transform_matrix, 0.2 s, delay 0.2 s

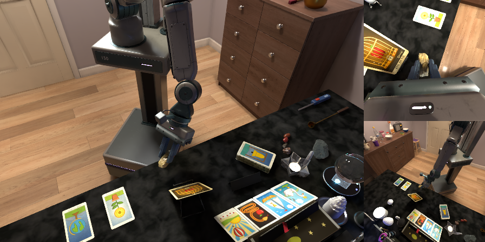R 547 348 80, 47 -19 -86, -37 -93 0, 24. Camera 980 528 692, -69 -20 -70, -29 96 0
matrix: 0.802 -0.373 0.467 0.547 -0.323 -0.928 -0.186 0.348 0.503 -0.001 -0.864 0.080; gripper: 0.024

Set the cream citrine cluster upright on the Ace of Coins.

matrix: 0.844 -0.220 0.489 0.628 -0.191 -0.975 -0.109 0.293 0.501 -0.001 -0.866 0.082; gripper: 0.000
